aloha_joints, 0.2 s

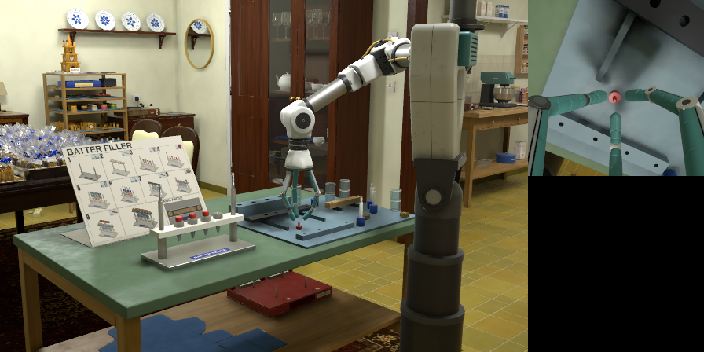R joints 95 58 -125 100 -93 60 -23, 453 -293 51, 0 0 -100, -43 -90 0, 27, tips 0 -20 200, 18 10 200, -18 10 200. Torso joints 457. Base. Camera -200 1322 507, 42 -89 -19, -90 -43 0
[1.656, 1.018, -2.174, 1.743, -1.628, 1.043, -0.399, 0.16, 0.000, -0.020, 0.200, 0.018, 0.010, 0.200, -0.018, 0.010, 0.200, 0.457, 0.000, 0.000, 0.000]

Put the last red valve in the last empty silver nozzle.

[1.630, 1.011, -2.178, 1.728, -1.639, 1.019, -0.399, 0.16, 0.000, -0.020, 0.200, 0.018, 0.010, 0.200, -0.017, 0.010, 0.200, 0.457, 0.000, 0.000, 0.000]
